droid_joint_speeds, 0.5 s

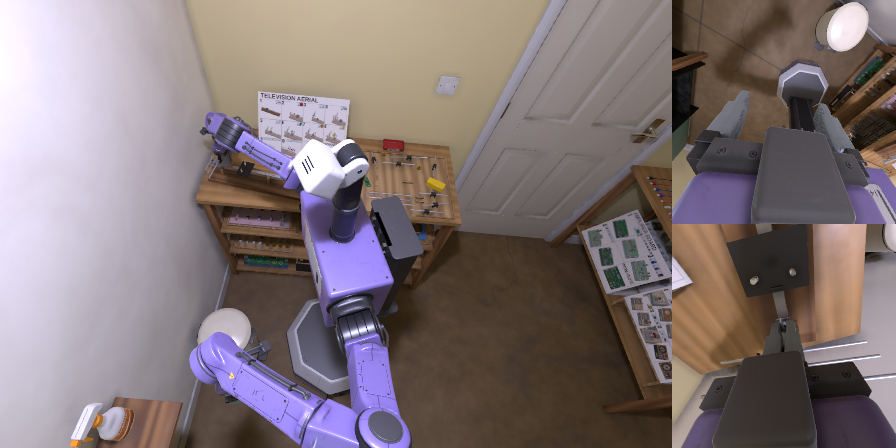R joints 116 32 -53 72 63 -65 145, 353 -699 107, 0 0 -100, 47 88 0, 8. L joints 170 53 27 126 -24 -95 73, 379 251 323, 0 0 -100, 0 -100 0, 94. Torso joints 784. Base. Camera 234 446 1233, -19 -52 -83, -96 26 6

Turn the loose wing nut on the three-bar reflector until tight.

[0.15, 0.10, 0.12, 0.00, -0.31, 0.10, -1.68, 0.63, 0.00, 0.00, 0.00, 0.00, 0.00, 0.00, 0.00, 0.00, 0.000, 0.000, 0.000, 0.000]
